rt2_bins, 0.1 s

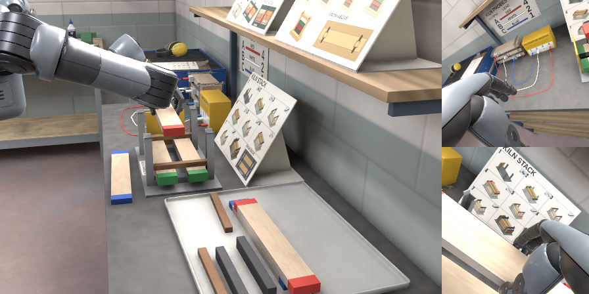R 590 -59 211, 0 0 -100, 84 -54 0, 51, tips 17 14 124, 27 81 125, 6 82 125, -16 82 121. L 481 397 337, 0 0 -100, -100 0 0, 96, tips 17 13 122, 29 -106 123, 6 -107 125, -18 -107 121. Camera -332 -1139 625, 69 63 -36, 67 -74 0

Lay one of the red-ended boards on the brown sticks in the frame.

0 129 137 127 128 128 128 158 128 128 128 128 128 128 128 128 128 128 128 128 128 128 128 128 128 128 0 128 128 128 128 128 128 128 128 128 128 128 128
